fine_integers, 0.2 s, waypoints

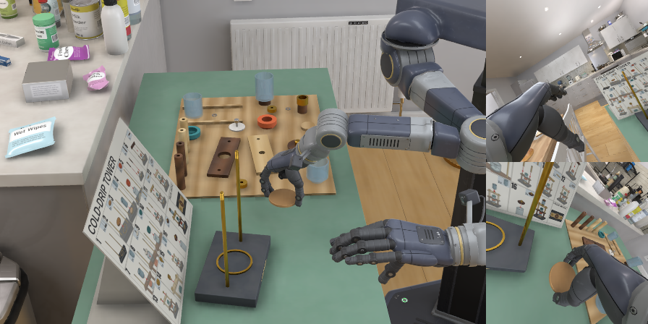R 368 -388 92, -1 0 -100, -8 -100 0, 64, tips 15 4 124, 24 83 125, 7 84 125, -10 42 57, -22 41 52. L 712 -66 289, 26 -68 -69, -43 56 -71, 96, tips 15 12 123, 21 -106 124, 4 -106 125, -13 -107 122, -28 -104 102. Base. Camera 1501 203 1013, -72 -44 -54, -50 86 -3
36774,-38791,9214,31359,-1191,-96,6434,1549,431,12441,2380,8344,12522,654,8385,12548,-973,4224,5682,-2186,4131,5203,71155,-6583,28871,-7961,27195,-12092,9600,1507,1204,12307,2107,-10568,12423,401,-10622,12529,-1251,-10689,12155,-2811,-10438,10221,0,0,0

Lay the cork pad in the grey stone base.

41288,-36096,8830,31437,708,28,4907,1552,1291,12450,2280,7866,12508,652,7912,12507,-980,4216,5660,-2153,4132,5220,71178,-6598,28856,-7963,27202,-12074,9600,1507,1204,12307,2107,-10568,12422,400,-10622,12529,-1251,-10689,12155,-2811,-10438,10221,10,8,3
